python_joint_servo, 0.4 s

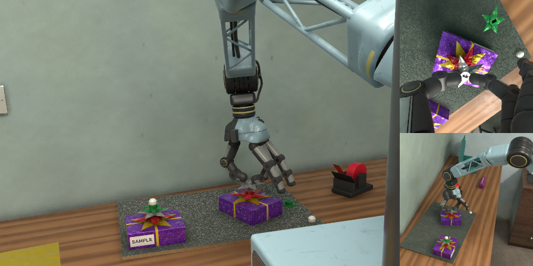R joints -20 58 -30 79 28 55 121, 837 15 99, -6 -5 -100, -73 -68 8, 12, tips 0 -21 158, 30 103 172, 0 15 161, -30 102 172. Torso joints 523. Camera -253 371 509, 95 -20 -23, -21 -98 -5
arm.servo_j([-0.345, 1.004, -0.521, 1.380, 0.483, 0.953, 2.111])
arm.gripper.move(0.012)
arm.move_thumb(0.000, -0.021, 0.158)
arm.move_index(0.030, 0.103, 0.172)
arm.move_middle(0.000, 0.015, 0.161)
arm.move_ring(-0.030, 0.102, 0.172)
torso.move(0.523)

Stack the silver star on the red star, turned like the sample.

arm.servo_j([-0.344, 1.009, -0.519, 1.380, 0.485, 0.947, 2.110])
arm.gripper.move(0.000)
arm.move_thumb(0.000, -0.019, 0.157)
arm.move_index(0.030, 0.104, 0.172)
arm.move_middle(0.000, 0.011, 0.159)
